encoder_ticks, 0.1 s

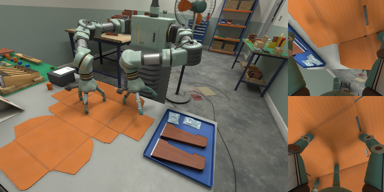R joints 91 9 -114 59 -100 83 -6, 611 -74 16, 0 0 -100, -87 -49 0, 129, tips 0 -71 147, 62 37 146, -63 39 146. L joints 87 26 -99 94 -143 122 -61, 511 181 44, 0 33 -94, 2 -94 -33, 142, tips 0 104 131, 91 -52 132, -91 -52 132. Torso joints 259. Base. Camera 1034 425 476, -77 -34 -55, -45 89 8
3089,2153,747,2721,910,2993,1982,129,0,-71,147,62,37,146,-63,39,146,3033,2339,924,3121,422,3431,1350,142,0,104,131,91,-52,132,-91,-52,132,259,0,0,2048

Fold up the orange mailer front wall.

3085,2153,746,2719,908,2988,1986,126,0,-71,147,61,36,146,-61,35,147,3044,2336,919,3111,430,3433,1328,142,0,104,131,91,-53,132,-91,-52,132,259,0,0,2048
